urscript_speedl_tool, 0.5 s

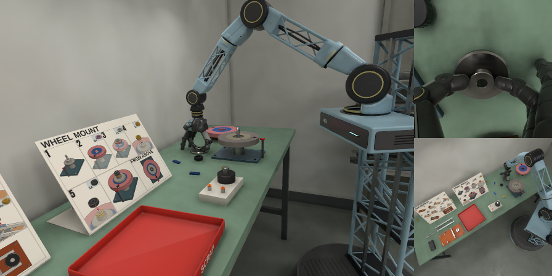R -69 423 1299, -3 100 2, -75 -3 66, 39, tips 0 -34 158, 30 95 176, 0 28 160, -30 96 176. Camera 439, -2 27 96, 100 6 0

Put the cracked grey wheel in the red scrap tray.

speedl(in_tool([0.000, 0.003, -0.076, 0.03, -0.01, 0.00]), a=5)
rq_move(173)
set_thumb([0.000, -0.006, 0.003])
set_index([0.000, 0.051, -0.031])
set_middle([0.000, 0.014, 0.001])
set_ring([0.000, 0.053, -0.033])
